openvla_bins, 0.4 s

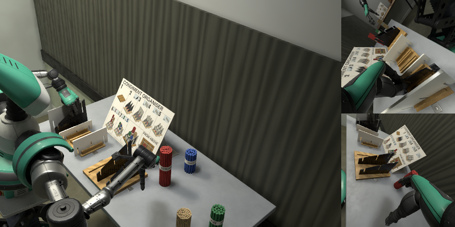R -100 242 1389, -4 82 57, 7 -57 82, 96, tips 15 -12 123, 21 106 124, 4 106 125, -13 107 122, -28 104 102. L -514 -3 1887, 15 72 68, -65 -44 61, 0, tips 14 -37 125, 23 -52 126, 5 -52 125, -10 -42 57, -21 -38 54. Base. Camera 1194, 4 -82 -56

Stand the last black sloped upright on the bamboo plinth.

128 128 128 128 128 128 255 128 128 128 128 128 128 128 128 128 128 128 128 128 128 128 129 104 112 128 128 128 0 128 128 128 128 128 128 128 128 128 128 128 128 128 128 128 128 128 128
